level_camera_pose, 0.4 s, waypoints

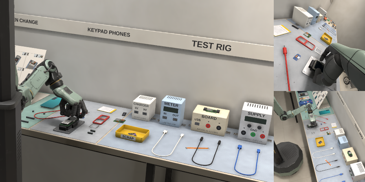R -247 716 1753, 3 100 4, 94 -2 -33, 20, tips 22 29 129, 23 83 131, 8 53 77, -13 51 68. Camera 746, 2 30 95, 100 -7 0
R438679688503600504594498467020t500500500i500500500m500500500r500500500

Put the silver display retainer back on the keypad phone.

R459676682519586547594499465023t500498500i499503500m500500513r500498512
